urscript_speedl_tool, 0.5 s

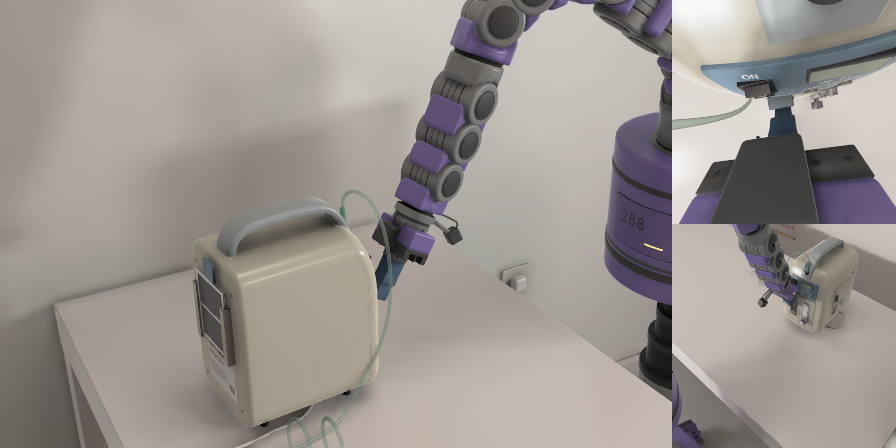R 46 796 1397, -43 87 -25, -51 0 86, 0. Base. Camera 1708, -1 43 90, 100 3 0

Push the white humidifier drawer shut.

speedl(in_tool([-0.038, 0.001, -0.039, 0.00, 0.00, 0.00]), a=5)
rq_move(252)
set_base([0.000, 0.000, 0.000])
